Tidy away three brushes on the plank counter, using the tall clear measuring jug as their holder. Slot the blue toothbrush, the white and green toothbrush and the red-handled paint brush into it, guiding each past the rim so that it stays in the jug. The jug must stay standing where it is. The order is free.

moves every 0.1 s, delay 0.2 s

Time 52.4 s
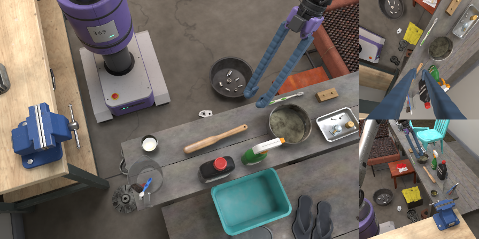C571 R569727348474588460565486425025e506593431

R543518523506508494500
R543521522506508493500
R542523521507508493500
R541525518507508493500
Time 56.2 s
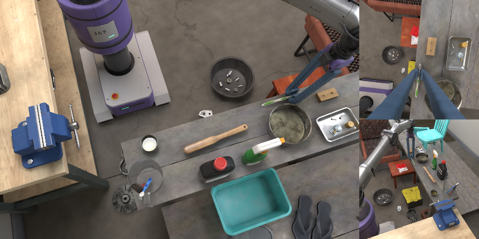C571 R619769369489599497530500405007e532652417

hold
hold
R498485500497503498500
R495470499495507497500
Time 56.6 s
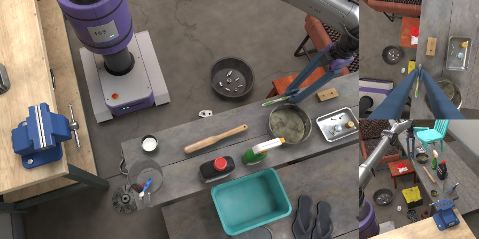C571 R619769369489599497530500405006e532652417

R488459499493510496500
R485464497492512496500
R479462494492513497500
R474462491492514497500
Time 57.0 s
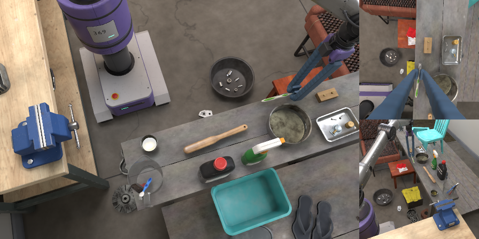C571 R616760368493599492521493402006e527633421

R469465487491515496500
R464466484491516496500
R463469482491517496500
R462473479491517496500
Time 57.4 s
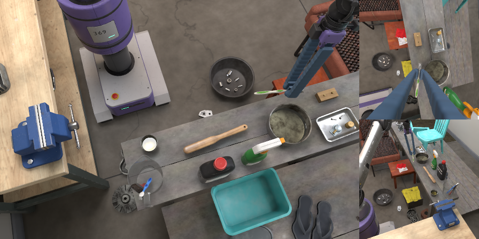C571 R605745364496598480499480402006e515607427

R460474478491516496500
R460475476491516496500
R460477475491516496500
R459479475491516496500
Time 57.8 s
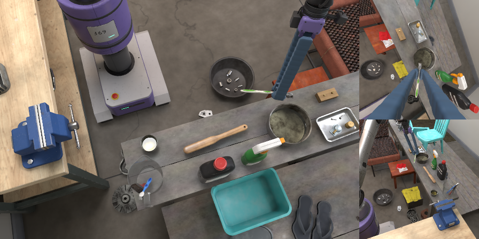C571 R589733355498595467473468409006e501588431

R458479475490516495500
R458480473490516495500
R458481472490516495500
R457482472490516495500
